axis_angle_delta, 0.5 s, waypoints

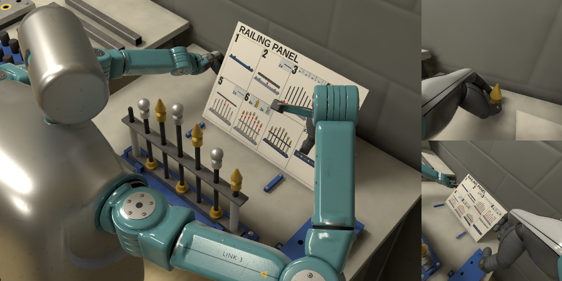R 453 -333 352, -6 16 -98, 96 30 -1, 27, tips 16 18 106, 16 76 108, 6 44 74. L 802 169 15, 42 -57 -71, -81 -59 0, 8, tips 15 -31 124, 16 -63 125, 7 -44 71. Base. Camera -215 -690 1117, 50 47 -73, 68 -73 0

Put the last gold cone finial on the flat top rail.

right position: 0.0 0.0 0.0; gripper: 2.7; thumb: 0.0 0.0 0.0; index: 0.0 0.0 0.0; middle: 0.0 0.0 0.0
left position: -0.2 0.0 1.6; rotation: 0.02 0.04 -1.00 0.5; gripper: 0.0; thumb: 0.1 -1.2 -0.3; index: 0.1 1.2 -0.4; middle: 0.0 0.0 -0.6
base: 0.0 0.0 0.0
